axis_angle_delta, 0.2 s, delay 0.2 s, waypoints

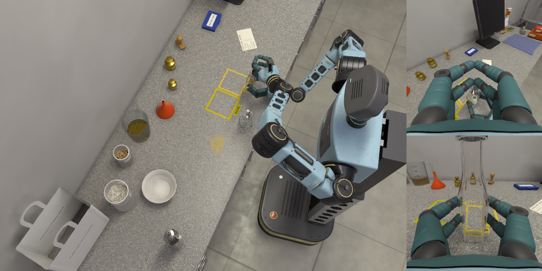R 428 -304 991, 99 -11 -9, -11 -99 0, 38, tips 19 -28 130, 19 25 131, -19 26 131, -19 -28 131. L 417 -286 1207, 54 -76 -36, -82 -57 0, 0, tips 19 7 130, 19 -7 131, -19 -7 130, -19 6 130. Camera 390 652 2669, 11 -36 -93, -97 -25 -2

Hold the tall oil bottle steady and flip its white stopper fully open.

right position: 0.2 -0.5 1.6; gripper: 2.4; thumb: 0.0 2.5 -0.9; index: 0.0 -3.9 -2.0; middle: 0.0 -4.0 -2.1; ring: 0.0 4.0 -2.0
left position: 0.0 0.0 0.0; rotation: -0.73 -0.41 0.55 0.3; thumb: 0.0 -0.2 -0.1; index: 0.0 0.4 -0.1; middle: 0.0 0.2 -0.1; ring: 0.0 -0.3 -0.1
